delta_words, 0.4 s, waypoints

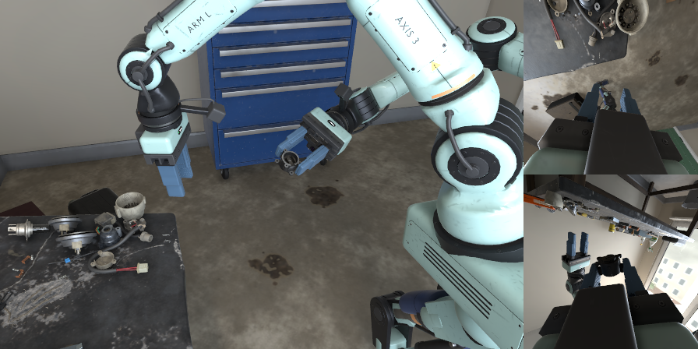R 59 404 631, -69 14 -71, 69 40 -60, 43. L -145 419 577, 9 99 8, 14 -9 99, 40. Camera 532, 0 57 82, 100 0 0

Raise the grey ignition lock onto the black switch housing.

R right 8 up 14 near 5 tipaway 10 ccw 4 tipleft 16 close 14 L left 106 down 14 near 29 tipnear 4 ccw 19 tipleft 4
